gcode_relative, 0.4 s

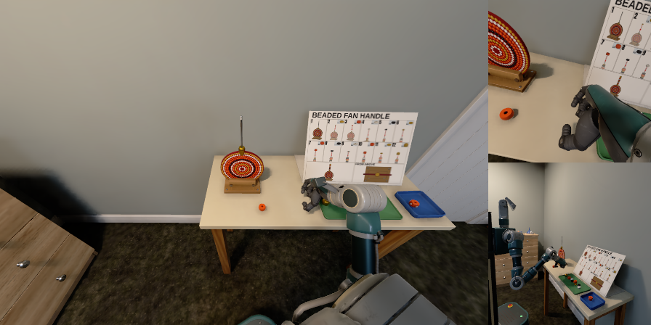R 364 -382 51, 24 34 -91, 82 -57 0, 24, tips 16 20 107, 16 73 108, 6 44 74, -10 40 66, -21 39 60. Base. Head -25 42. Camera 126 -39 556, 67 -31 -67, -42 -91 0

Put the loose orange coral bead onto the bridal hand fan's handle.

G91 G1 X39.9 Y88.0 Z-0.9 A0.6 B-0.2 C5.0 S23.7
